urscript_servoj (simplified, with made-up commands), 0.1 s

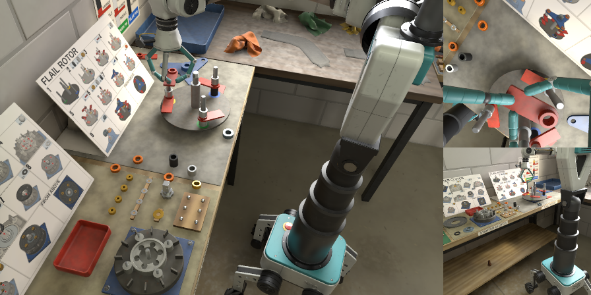R joints 87 25 -86 97 89 -89 141, 590 -12 954, -3 8 -100, 36 -93 -9, 25, tips 0 -11 159, 22 6 165, -22 6 165. Torso joints 372. Base. Camera 112 736 1624, 24 -64 -73, -91 -41 5
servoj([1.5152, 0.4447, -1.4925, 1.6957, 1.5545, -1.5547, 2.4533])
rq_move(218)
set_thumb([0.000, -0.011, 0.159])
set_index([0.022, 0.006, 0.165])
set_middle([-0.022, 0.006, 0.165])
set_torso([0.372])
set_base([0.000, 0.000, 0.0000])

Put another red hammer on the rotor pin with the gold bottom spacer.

servoj([1.5135, 0.4265, -1.4975, 1.6304, 1.5456, -1.5581, 2.3981])
rq_move(239)
set_thumb([0.000, -0.011, 0.160])
set_index([0.005, 0.003, 0.157])
set_middle([-0.005, 0.003, 0.157])
set_base([0.000, 0.000, -0.0001])
